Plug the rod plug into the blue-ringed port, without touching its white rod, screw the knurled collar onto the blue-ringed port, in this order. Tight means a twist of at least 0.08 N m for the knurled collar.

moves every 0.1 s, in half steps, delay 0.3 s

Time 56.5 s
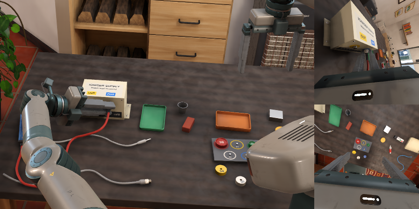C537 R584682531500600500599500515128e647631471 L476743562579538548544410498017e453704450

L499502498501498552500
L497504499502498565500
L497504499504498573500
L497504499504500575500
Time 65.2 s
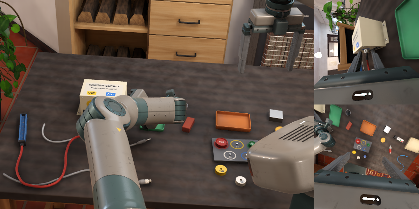C537 R584682531500600500599500515128e646630471 L472743562424540552547588499036e482679464

L500500500
hold
L502500499
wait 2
L517492488501500502509
L532484477502500499500
L549472467500500491500e482468495
L555464461500500480500e467452489
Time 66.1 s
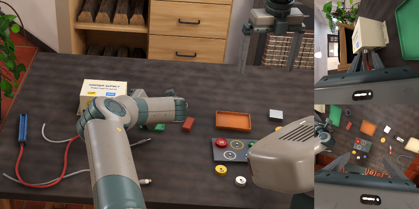C537 R584682531500600500599500515128e646630471 L472744562424540552547588499036e482679464

L552456460501500471500
L542452462500500465500
L533448466498500461500
L523444468498500460500
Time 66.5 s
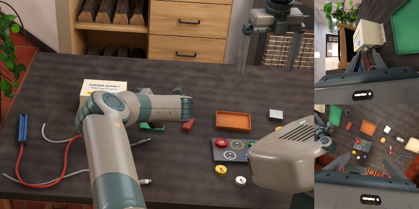C537 R584682531500600500599500515128e646630471 L479739557427544552551586500045e481674464

L519440470498500460500
L517440473498500461500
L516444476498500466500
L513454479499500472500e445476470
